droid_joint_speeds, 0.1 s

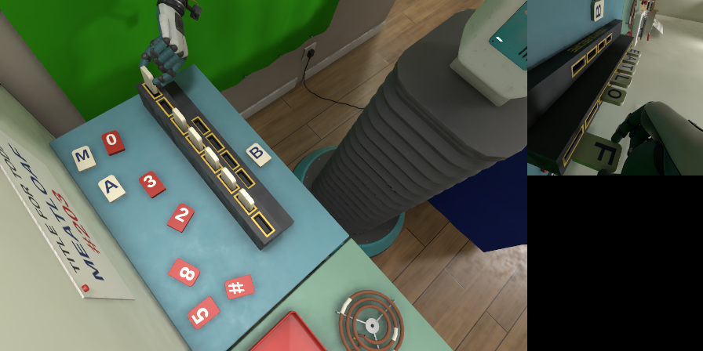R joints 17 59 72 117 -62 -142, 538 -500 142, 88 1 -48, -1 100 1, 22, tips 16 22 124, 16 73 126, 6 44 66, -10 42 59, -22 41 54. Torso joints 354. Base. Camera 711 -7 738, -32 -22 -92, -75 65 11

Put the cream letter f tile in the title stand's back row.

[0.01, -0.02, -0.05, 0.02, -0.03, -0.05, 0.92, 0.000, 0.000, 0.000, 0.000, 0.000, 0.000, 0.000, 0.000, 0.000, 0.000, 0.000, 0.000, 0.000, 0.000, 0.000, 0.000, 0.000, 0.000, 0.00]
